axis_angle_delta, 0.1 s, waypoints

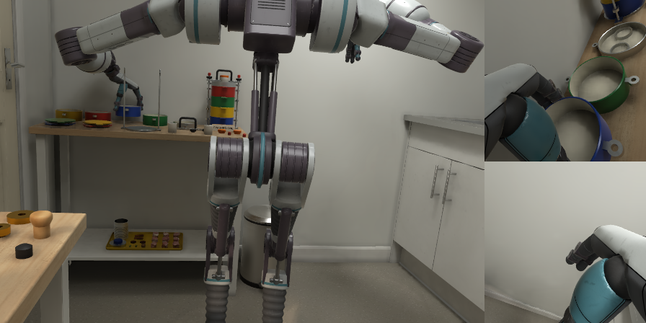R 651 -427 1158, 0 0 -100, 100 0 0, 119, tips 21 -14 152, 30 130 154, 6 130 155. L 746 608 859, 2 -1 -100, -78 63 -2, 116, tips 21 13 152, 30 -125 155, 6 -123 155. Base. Camera -1186 60 1023, 98 -1 -20, 0 -100 7

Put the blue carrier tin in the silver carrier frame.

right position: -0.1 0.0 0.1; rotation: 0.28 -0.75 -0.60 0.1
left position: -4.8 -2.8 8.7; rotation: 0.00 0.00 1.00 21.0; gripper: 10.1; thumb: 0.0 -2.4 0.4; index: -0.1 1.7 0.3; middle: 0.0 0.7 0.0
base: 0.0 0.0 0.0
